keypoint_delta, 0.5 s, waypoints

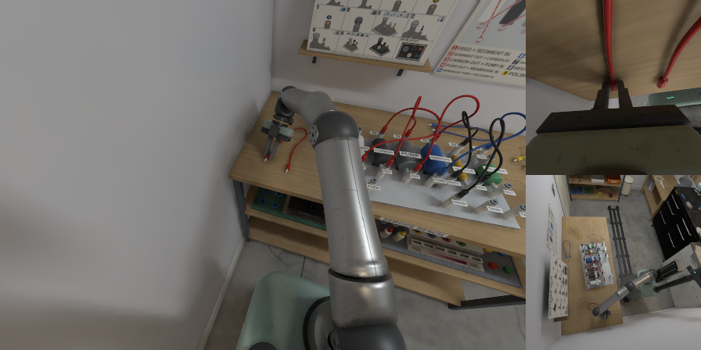R 24 605 547, -32 78 -54, 86 0 -51, 15. Base. Camera 1422, 0 80 59, 100 0 0

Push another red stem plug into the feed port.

R506487509487500507512500493 B500500500
